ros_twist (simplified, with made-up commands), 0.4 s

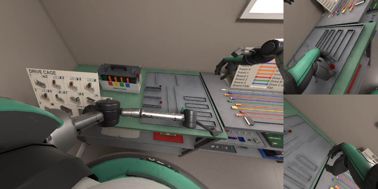R 609 -274 236, 0 -1 -100, 96 27 -1, 28, tips 15 25 124, 24 68 125, 7 68 125, -10 40 66, -21 39 60. L 396 -160 19, 0 1 -100, -93 35 1, 25, tips 15 -27 124, 24 -67 126, 6 -67 126, -10 -40 66, -22 -39 60. Base. Head 17 49. Camera 85 23 571, 61 19 -77, 28 -96 -1

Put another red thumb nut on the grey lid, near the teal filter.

right_twist: {linear: {x: 0.000, y: 0.000, z: 0.000}, angular: {x: 0.00, y: 0.00, z: 0.00}}
right_gripper: {position: 0.028}
right_thumb: {thumb_x: 0.000, thumb_y: 0.000, thumb_z: 0.000}
right_index: {index_x: 0.000, index_y: 0.000, index_z: 0.000}
right_middle: {middle_x: 0.000, middle_y: 0.000, middle_z: 0.000}
right_ring: {ring_x: 0.000, ring_y: 0.000, ring_z: 0.000}
right_little: {little_x: 0.000, little_y: 0.000, little_z: 0.000}
left_twist: {linear: {x: 0.000, y: -0.001, z: 0.003}, angular: {x: 0.00, y: 0.00, z: -0.01}}
left_gripper: {position: 0.019}
left_thumb: {thumb_x: 0.000, thumb_y: -0.009, thumb_z: -0.001}
left_index: {index_x: -0.001, index_y: 0.012, index_z: 0.000}
left_middle: {middle_x: 0.000, middle_y: 0.010, middle_z: 0.000}
left_ring: {ring_x: 0.000, ring_y: 0.000, ring_z: 0.000}
left_little: {little_x: 0.000, little_y: 0.000, little_z: 0.000}
cmd_vel: {linear: {x: 0.000, y: 0.000}, angular: {z: 0.000}}
head: {pan: 0.00, tilt: 0.00}
